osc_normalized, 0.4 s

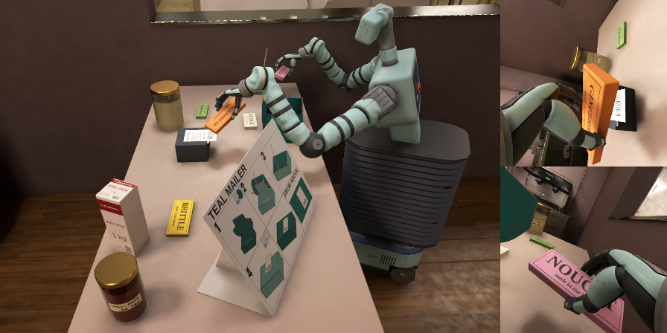R 623 -147 131, 28 44 -85, 92 12 36, 45, tips 12 10 105, 18 68 105, 4 68 104. L 641 472 205, 28 33 -90, -93 32 -17, 55, tips 13 -5 105, 17 -74 105, 3 -71 105. Base. Camera 87 1558 851, 31 -74 -59, -92 -38 -1

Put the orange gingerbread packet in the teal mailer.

[-0.018, -0.013, 0.010, 0.004, -0.007, 0.000, 0.25, 0.000, 0.000, 0.000, 0.000, 0.000, 0.000, -0.007, -0.005, 0.000, -0.020, -0.014, 0.018, 0.003, -0.004, 0.000, 0.00, 0.000, 0.000, 0.000, 0.000, 0.000, 0.000, 0.000, 0.000, 0.000, -0.379, -0.303, 0.267]
